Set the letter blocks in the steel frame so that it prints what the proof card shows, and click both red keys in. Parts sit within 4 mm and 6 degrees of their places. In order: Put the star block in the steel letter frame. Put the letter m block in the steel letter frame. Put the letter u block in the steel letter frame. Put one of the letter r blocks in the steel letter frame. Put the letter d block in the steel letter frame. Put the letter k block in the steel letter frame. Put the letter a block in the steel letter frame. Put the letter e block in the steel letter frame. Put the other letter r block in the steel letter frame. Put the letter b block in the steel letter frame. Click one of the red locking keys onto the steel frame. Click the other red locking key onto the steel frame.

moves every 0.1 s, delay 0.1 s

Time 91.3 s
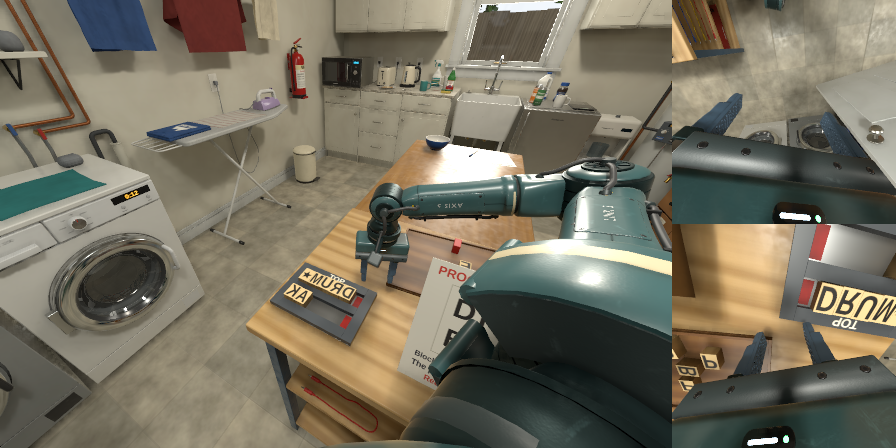C536 R527619354499600501402499521052e592546323 L382540263500600500422500437110e387498189 E460536

R568500505500551499500e532503455
R568500503500551500500e528503455
R568500501500550500500e523504456
R569500498500550499500
R568500497500550499500
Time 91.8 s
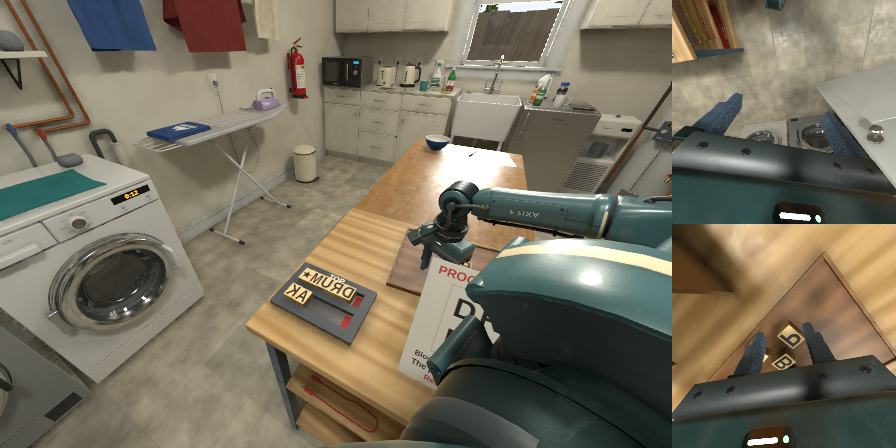C536 R562620355499600500458500591052e608547299 L382540263499600500422500437110e387498189 E460536

R569500496500550499500e511501466
R569499496500550500500e508505470
R568499496500550500500e506503474
R567500496501549499500e504501480
R559501496501544499500e502503489
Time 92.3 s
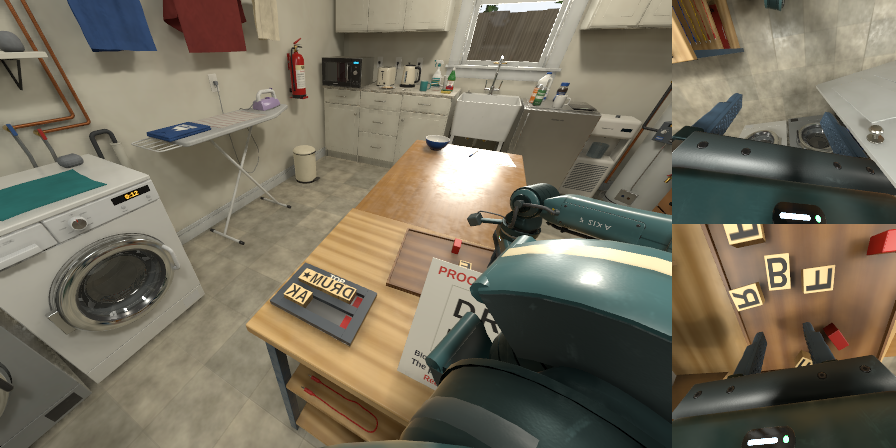C536 R598620353499600500546501589052e614548282 L382540263500600500422500437110e387498189 E460536

R549502497500536499500e501502493
R533505498500524499500e500503499
R518506499500513499500
R507504500500506500500
hold
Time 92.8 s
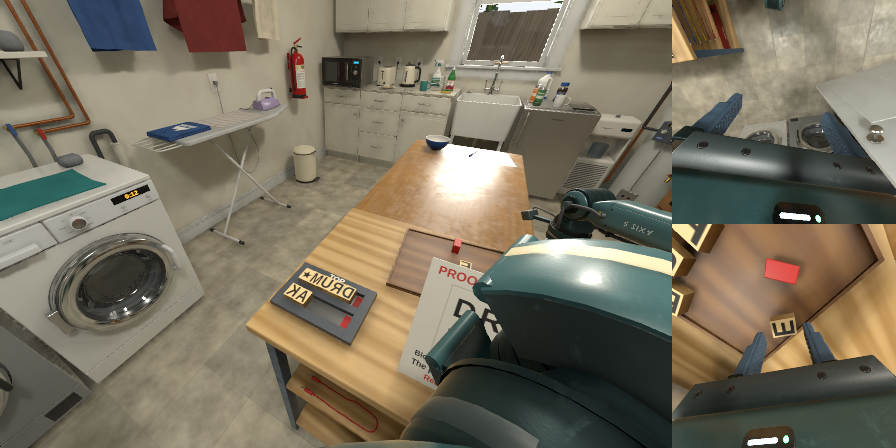C536 R620621351500600500586500551052e614550279 L382540263499600500422500437110e387498189 E460536

hold
hold
hold
R499503499
R498507498
R498513497
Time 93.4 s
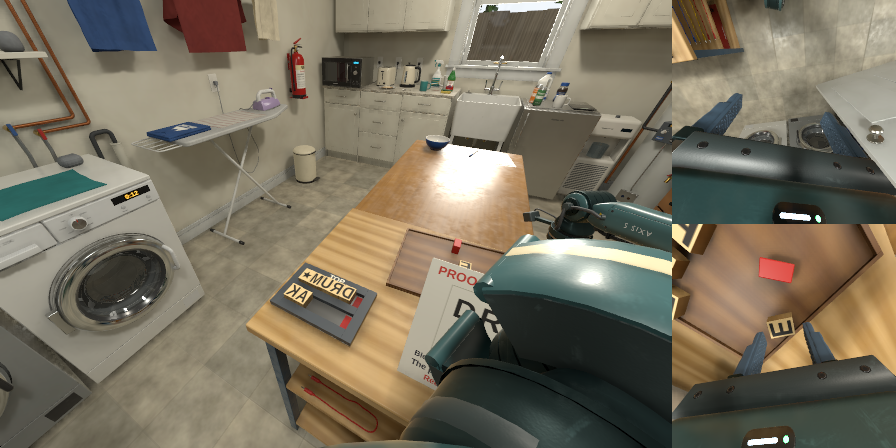C536 R620622351500600500587500549052e614550279 L382540263499600500422500437110e387498189 E460536

R498516497500501500500
R499514499
R500510500
R500505500
hold
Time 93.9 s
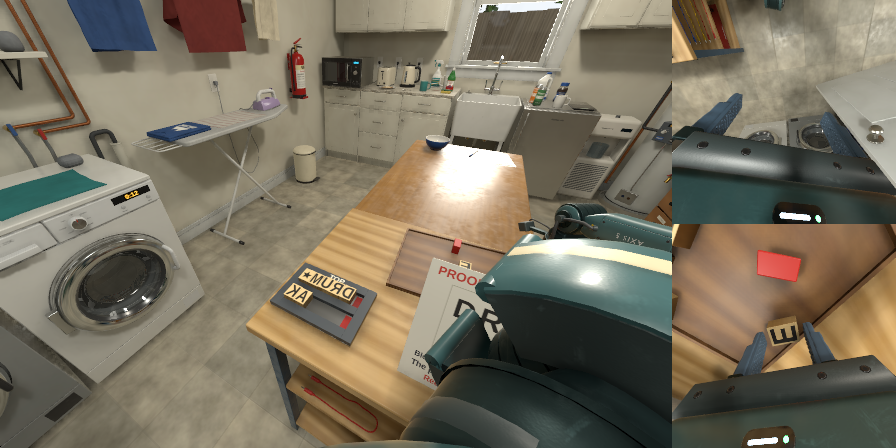C536 R620629350500600500588500548052e614551279 L382540263499600500422500437110e387498189 E460536

hold
R500500500500500500460
R500501500500500500460
R500501500500500500460
R500500500500500500460
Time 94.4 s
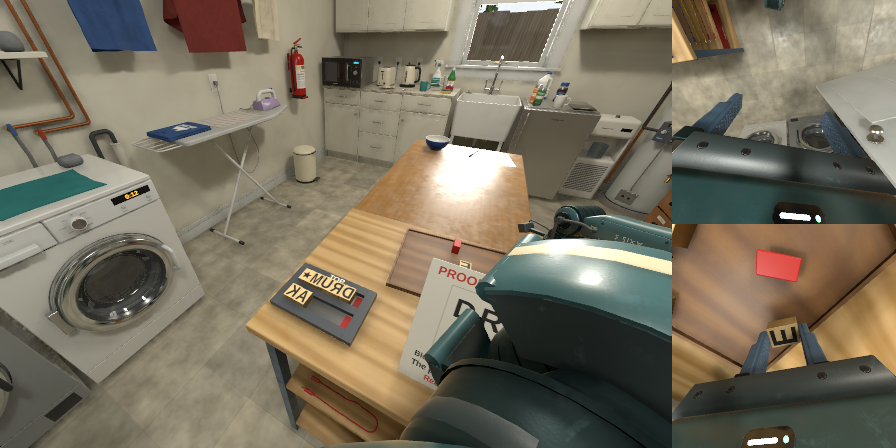C536 R620630350500600500588500548040e614551280 L382540263499600500422500437110e387498189 E460536

hold
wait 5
R500494500
R499487500
R495479501500499500500e501497495
R489475502e501495494
